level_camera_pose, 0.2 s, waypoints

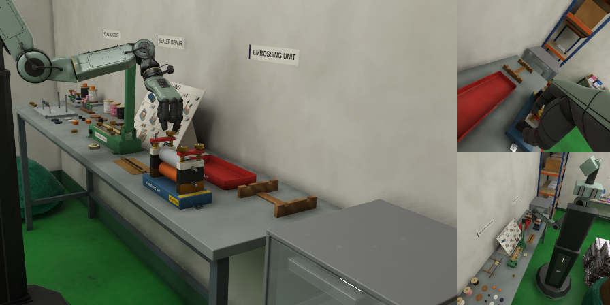R -181 351 1576, 0 100 -1, 65 0 -76, 21, tips 20 27 148, 20 81 149, 8 53 90, -13 49 80. Base. Camera 534, 1 26 96, 100 -3 0
R455588644500600499565500424021t500500500i500500500m500500500r500500500 B500500500

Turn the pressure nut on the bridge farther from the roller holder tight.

R456587639500600500566500425022i499503501
